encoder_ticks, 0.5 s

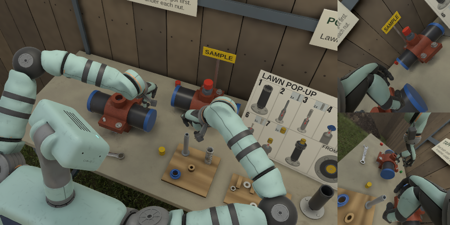R joints 84 89 -46 117 134 -77 13, 481 -205 187, 0 0 -100, 50 87 0, 17, tips 14 19 91, 14 60 92, 5 36 62. L joints 139 39 -102 98 109 -79 113, 548 -24 181, 0 0 -100, -100 0 0, 17, tips 14 -18 91, 14 -60 91, 5 -37 62. Torso joints 147. Base. Camera -105 -371 1018, 58 25 -77, 38 -92 -1
3005,3057,1522,3377,3569,1176,2192,17,14,19,91,14,60,92,5,36,62,3635,2494,883,3164,3290,1152,3328,17,14,-18,91,14,-60,91,5,-37,62,147,0,0,2048

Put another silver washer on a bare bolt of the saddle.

3004,3057,1522,3376,3569,1176,2191,18,14,18,91,13,60,92,5,36,63,3635,2494,883,3163,3291,1151,3327,17,14,-18,91,14,-60,91,5,-37,62,147,-33,-144,2046
